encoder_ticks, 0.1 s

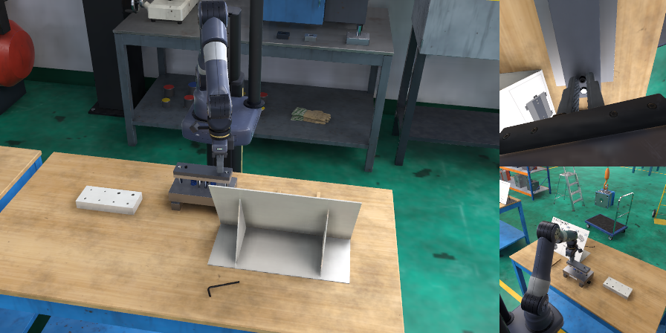R joints -17 39 81 0 61 95, 519 142 966, 0 0 -100, -98 -21 0, 14. Torso joints 523. Base. Camera 1956 489 1969, -82 -14 -56, -18 98 2
1853,2487,2971,2047,2737,3131,14,523,0,0,2048

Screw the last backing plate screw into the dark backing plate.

1853,2488,2969,2048,2739,2802,14,523,0,0,2048
